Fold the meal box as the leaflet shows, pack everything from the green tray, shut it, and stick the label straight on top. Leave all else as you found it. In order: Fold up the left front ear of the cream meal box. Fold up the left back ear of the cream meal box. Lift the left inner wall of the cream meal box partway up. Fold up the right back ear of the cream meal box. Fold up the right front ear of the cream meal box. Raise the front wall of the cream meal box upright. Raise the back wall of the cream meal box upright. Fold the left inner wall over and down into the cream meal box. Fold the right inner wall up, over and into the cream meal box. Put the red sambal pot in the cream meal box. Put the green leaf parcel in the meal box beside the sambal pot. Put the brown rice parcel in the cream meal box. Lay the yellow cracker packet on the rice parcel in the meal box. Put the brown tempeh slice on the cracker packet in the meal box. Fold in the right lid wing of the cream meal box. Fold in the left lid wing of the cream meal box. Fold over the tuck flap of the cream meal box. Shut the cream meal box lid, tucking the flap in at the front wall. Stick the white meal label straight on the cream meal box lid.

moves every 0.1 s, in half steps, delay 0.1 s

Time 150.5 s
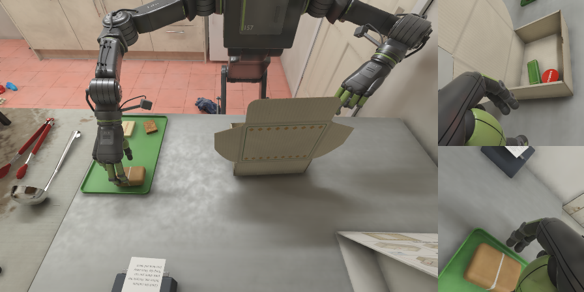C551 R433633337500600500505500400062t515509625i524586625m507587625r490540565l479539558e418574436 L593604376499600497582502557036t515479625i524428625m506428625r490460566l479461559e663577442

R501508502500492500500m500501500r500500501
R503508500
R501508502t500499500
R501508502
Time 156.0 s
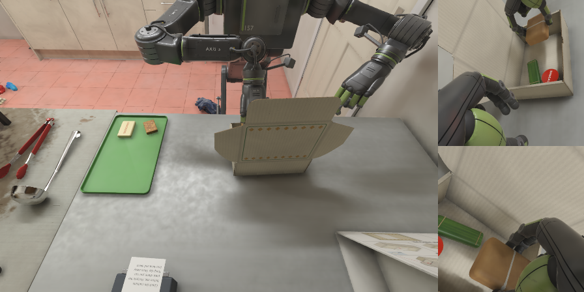C551 R530619369500600506507506400054t516511624i524580625m507581625r490543556l478542551e452572407 L593604376499600497582502557036t515479625i524428625m506428625r490460566l479461559e663577442

R496498501
R496498501
hold
hold
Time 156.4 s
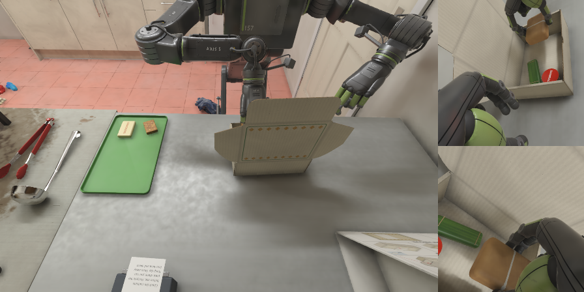C551 R529619368499600505507505400054t516511624i524580625m507581625r490543556l478542551e451572407 L593604376499600497582502557036t515479625i524428625m506428625r490460566l479461559e663577442

R500524503
R500554503e502524503
R497566502e504530505
R496560501e502530506
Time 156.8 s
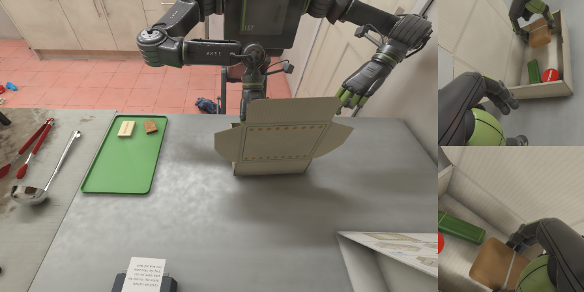C551 R530627368499600505507505400054t516511624i524580625m507581625r490543556l478542551e452577408 L593604376499600497582502557036t515479625i524428625m506428625r490460566l479461559e663577442

R497556502e502530506
R500548503e505524504
R498534501
R498522501
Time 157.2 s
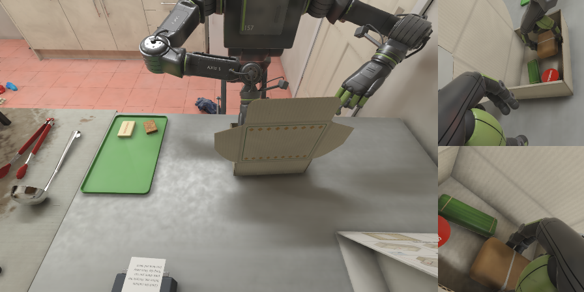C551 R530639369499600505507505400054t516511624i524580625m507581625r490543556l478542551e452582409 L593604376499600497582502557036t515479625i524428625m506428625r490460566l479461559e663577442

hold
R498502504
hold
hold
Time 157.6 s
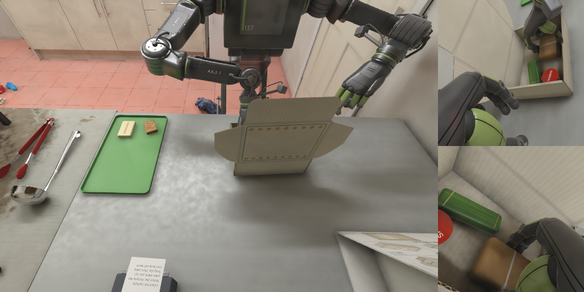C551 R529640368500600505507505400054t515511624i524580625m507580625r490543556l478542551e452583409 L593604376499600497582502557036t515479625i524428625m506428625r490460566l479461559e663577442

Rt500507500i500497500m499497500
Rt500502500i500499500m500499500
Rt500499500i500501500m500501500
Rt500497500i500503500m500503500
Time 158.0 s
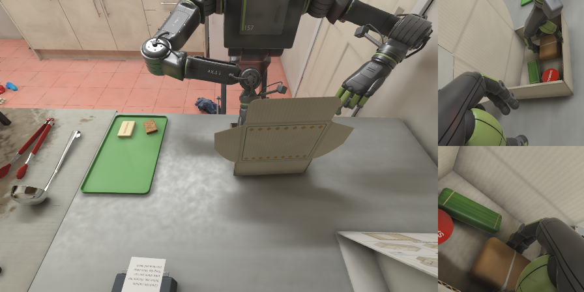C551 R529640368500600505507505400055t515511625i524580625m506581625r490543556l478542551e452583409 L593604376499600497582502557036t515479625i524428625m506428625r490460566l479461559e663577442

Rt500497500i500504500m500504500
R498498501
Rt500499500i500502500r500498504l500499503
hold
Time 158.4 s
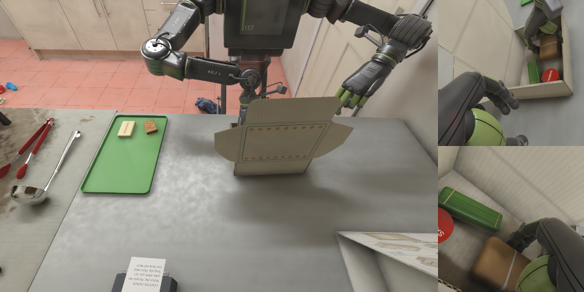C551 R529641369500600505507505400062t515508625i524584625m506585625r490543556l478542551e452583409 L593604376499600497582502557036t515479625i524428625m506428625r490460566l479461559e663577442

R498494501t500501500r500498507l501498506
R498480501
R498462501l500500503
R498448501r500500502l500500502
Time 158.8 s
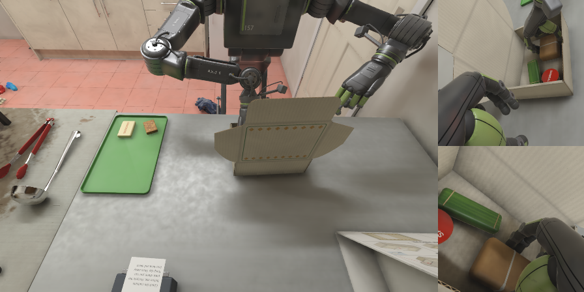C551 R529639368500600505507505400062t515508625i524585625m506585625r490541562l479539557e452582409 L593604376499600497582502557036t515479625i524428625m506428625r490460566l479461559e663577442

R498438501r500500502
R498430501r500500502
R491424502l501500501e492460496
R451430502497498500500e457460516
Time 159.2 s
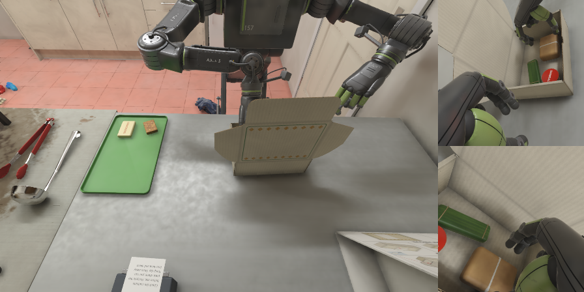C551 R529625368500600505507505400062t515508625i524585625m506585625r490541565l478539559e451574408 L593604376499600497582502557036t515479625i524428625m506428625r490460566l479461559e663577442

R406442506492494499500e411464545
R381460513493478498500
R376474519496462498500
R379486522499450498500
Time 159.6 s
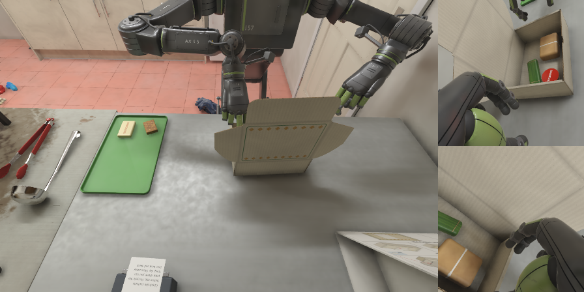C551 R510614370500600501519501402062t515508625i524585625m506585625r490541566l479539559e428569423 L593604376499600498582502557036t515479625i524428625m506428625r490460566l479461559e663577442

R383494524500442500500
R385498525498442501500
R390498524498444501500
R393498524500444500500
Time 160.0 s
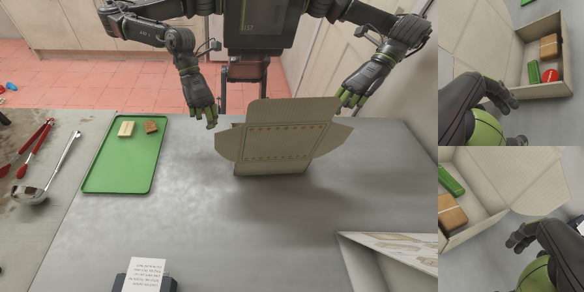C551 R487613374500600500552500415062t515508625i524585625m506585625r490541566l479539559e414567442 L593604376499600497582502557036t515479625i524428625m506428625r490460566l479461559e663577442

R393498524500444500500
R390498524500442503500
R385498528501440502500
R383496529501438502500
